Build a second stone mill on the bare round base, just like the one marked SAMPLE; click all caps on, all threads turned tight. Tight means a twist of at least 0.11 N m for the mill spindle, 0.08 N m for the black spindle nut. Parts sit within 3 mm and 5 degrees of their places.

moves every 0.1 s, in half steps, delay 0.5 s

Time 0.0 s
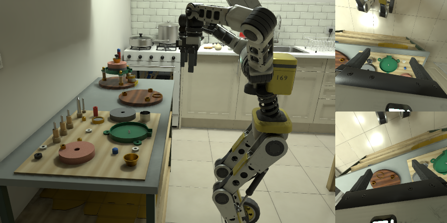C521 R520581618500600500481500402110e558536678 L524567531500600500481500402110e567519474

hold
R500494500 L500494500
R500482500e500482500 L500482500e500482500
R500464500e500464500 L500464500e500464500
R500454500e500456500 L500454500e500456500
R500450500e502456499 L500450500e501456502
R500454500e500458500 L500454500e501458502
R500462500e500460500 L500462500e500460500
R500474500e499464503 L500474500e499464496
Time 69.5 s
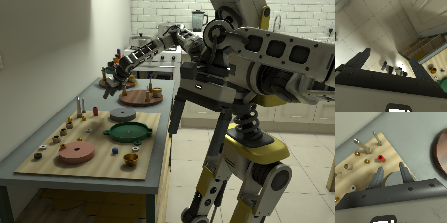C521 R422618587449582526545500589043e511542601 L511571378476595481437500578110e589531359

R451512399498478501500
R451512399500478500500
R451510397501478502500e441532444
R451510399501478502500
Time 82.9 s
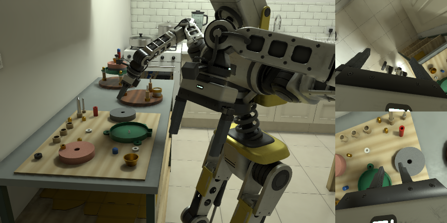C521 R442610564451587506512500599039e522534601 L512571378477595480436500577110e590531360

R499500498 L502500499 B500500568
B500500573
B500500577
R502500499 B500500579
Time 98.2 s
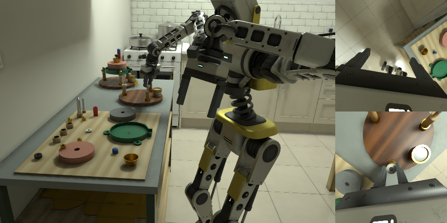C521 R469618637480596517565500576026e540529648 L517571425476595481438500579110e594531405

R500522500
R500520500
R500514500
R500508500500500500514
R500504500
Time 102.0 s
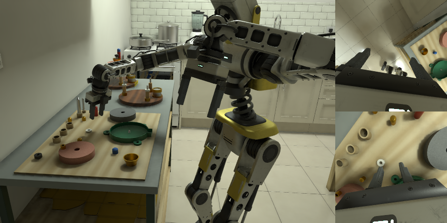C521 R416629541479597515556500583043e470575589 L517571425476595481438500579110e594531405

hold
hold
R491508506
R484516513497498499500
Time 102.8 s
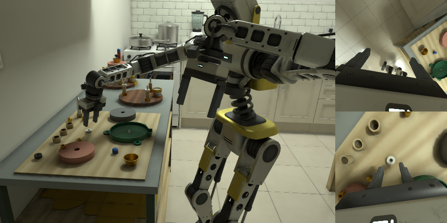C521 R413632536478596515556500583043e470576585 L517571425476595481438500579110e594531405

R500520500
R500512500
R500506500
hold
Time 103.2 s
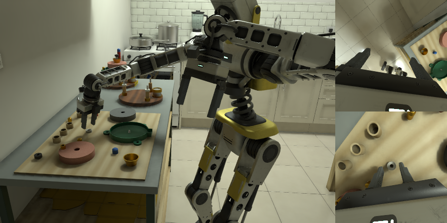C521 R410639539479597514555500584043e470578584 L517571425476595481438500579110e594531405

hold
R500500500500500500460
R500500500500500500460
R500500500500500500474
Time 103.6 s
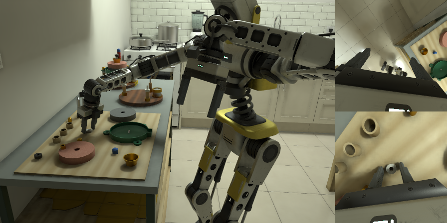C521 R410642539479597514555500584043e471579583 L517571425476595481438500579110e594531405

hold
hold
hold
R501484504
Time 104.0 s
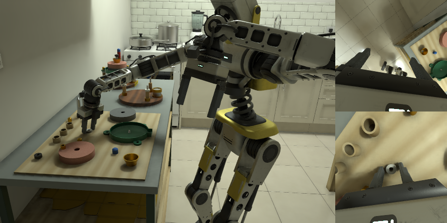C521 R410643539479597514555500584026e471579583 L517571425476595481438500579110e594531405

R504468511500502500500
R517456536500506500500
R529454564500508500500
R538460584500510500500
R542470595499512498500
R547476602499512498500
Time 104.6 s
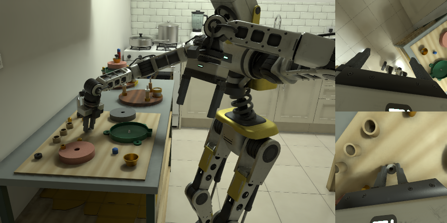C521 R410640539479597514555500584025e471579584 L517571425476595481438500579110e594531405

R547478602499512498500
R547480602501512497500
R547482602502512499500
R547484604500514500500
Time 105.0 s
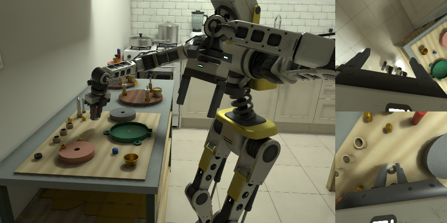C521 R416631554479597515560501580025e473575599 L517571425476595481438500579110e594531405

R547482602499514498500
R547482602499512498500
R546482600499512498500
R546480600500512500500
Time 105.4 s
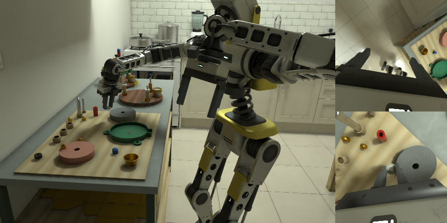C521 R427627576481597517567501574025e482570620 L517571425476595481438500579110e594531405

R547480602502512499500
R547482602501512497500e573436531
R544482601499512498500e574444524
R544482601500512500500e573442516
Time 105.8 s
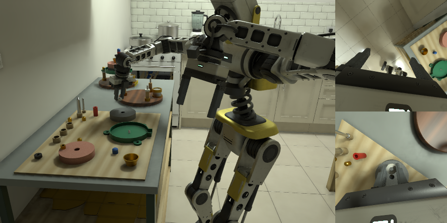C521 R437623598482597518574501567025e496559636 L517571425476595481438500579110e594531405

R546482600500512500500e568448510
R546480600500512500500
R545480603500512500500
R547482602500512500500
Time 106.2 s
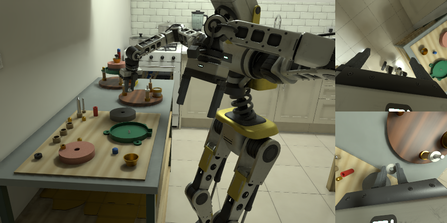C521 R447619620485597520580500560025e512544645 L517571425476595481438500579110e594531405

R546482600500512500500
R543484599502512499500
R542488595502512499500e536494499
R535496579500510500500e529504502
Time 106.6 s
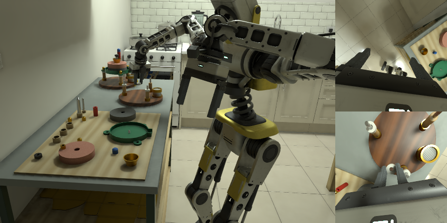C521 R458615642486597521585501553025e527533648 L517571425476595481438500579110e594531405

R527502558500508500500
R517506536
R507508517
R502506506
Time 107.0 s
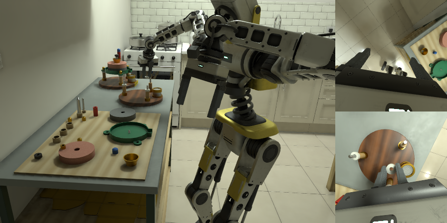C521 R468611664488597522589501545025e538527647 L517571425476595481438500579110e594531405

hold
hold
hold
R495504515
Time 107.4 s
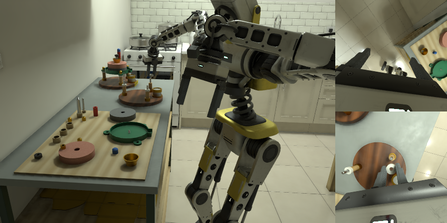C521 R473612675489597523591501540025e542527647 L517571425476595481438500579110e594531405

R489508528
R489514526
R493518516
R497518508
R499516503
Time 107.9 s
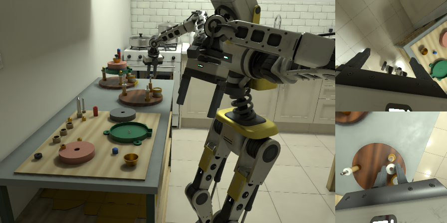C521 R473612677489597523591501541025e542528648 L517571425476595481438500579110e594531405

R500516500
R500512500
R500506500
hold
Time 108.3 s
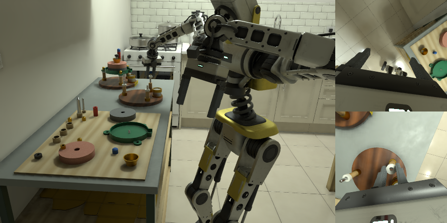C521 R471615681489597523591501541025e539530648 L517571425476595481438500579110e594531405

hold
R500510500
R500520500
R500522500
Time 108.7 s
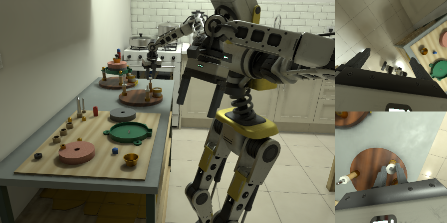C521 R471618681489597523591501541025e538531648 L517571425476595481438500579110e594531405

R500520500
R502514499
R500510500500502500515
hold
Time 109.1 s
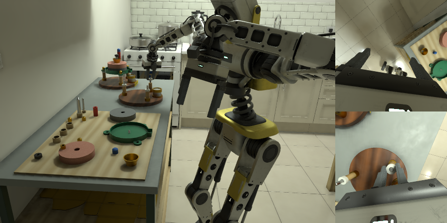C521 R471620681489597523591500541025e537531649 L517571425476595481438500579110e594531405

hold
hold
R500496500
R500478500
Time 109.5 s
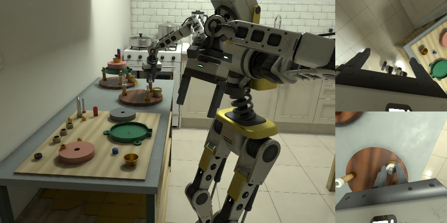C521 R471624681489597523591501540025e536533649 L517571425476595481438500579110e594531405

R499458498e521490498
R500442494e525486497
R499436486500498500481e524480495
R497444460500496500500e520474492
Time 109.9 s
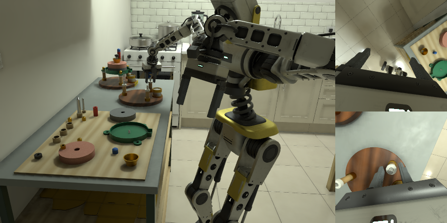C521 R471624681490597523592500540040e535533649 L517571425476595481438500579110e594531405

R495458433499494498500e518474491
R494476410499494498500e510480492
R493492395500492500500e502486495
R493504389498492501500
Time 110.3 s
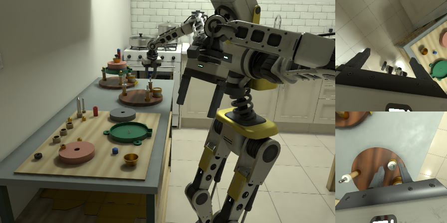C521 R471612679489597523591501540040e540529648 L517571425476595481438500579110e594531405

R493510389497492499500
R491514390497490499500
R491514390497490499500
R493514391497492499500
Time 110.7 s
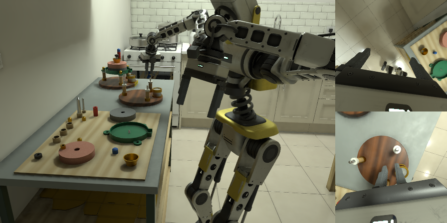C521 R470606661489597522589500545021e542525646 L517571425476595481438500579110e594531405

R493514391499492498500e448530505
R493514389500492500500e439542505
R493514389498492501500
R493516391497492499500
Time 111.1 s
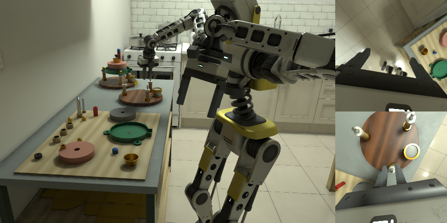C521 R468609637487597520586500551021e536525646 L517571425476595481438500579110e594531405

R492516392499492498500
R491514390499490498500
R493514389497490499500
R493514389498492501500
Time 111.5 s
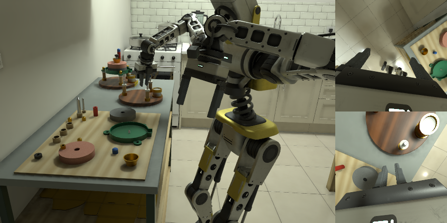C521 R466611615487597520583500555021e527530647 L517571425476595481438500579110e594531405

R491514390500492500500
R493514389500492500500e419586420
R493514389497492499500
R493516389497490499500
